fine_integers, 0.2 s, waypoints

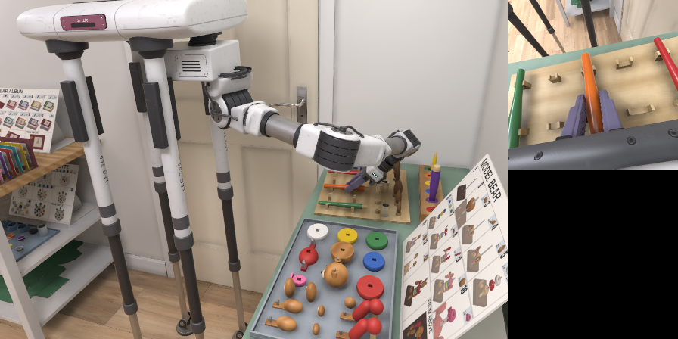R 563 156 28, -70 -2 -71, -4 100 1, 20. Base. Camera 685 -1002 615, -33 85 -41, 94 33 -6
56348,15580,2753,576,-23623,33,1956,0,0,0

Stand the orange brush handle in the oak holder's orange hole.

57287,16142,5665,477,-23628,-16,45,-57,-41,0
